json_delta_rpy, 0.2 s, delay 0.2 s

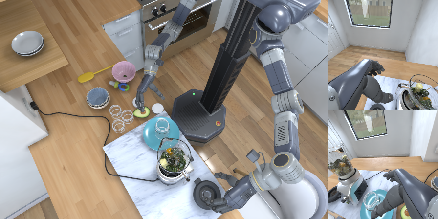R 561 103 256, 0 74 -67, 100 0 -1, 96, tips 15 -12 123, 21 106 124, 4 106 126, -13 107 122, -28 104 102. L 614 555 437, 28 -54 -79, -89 -46 0, 70, tips 15 -4 125, 21 -89 125, 4 -89 126, -13 -90 121, -27 -92 108. Camera 821 534 1210, -27 -35 -90, -83 56 3

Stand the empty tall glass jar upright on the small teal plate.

{"done": true}
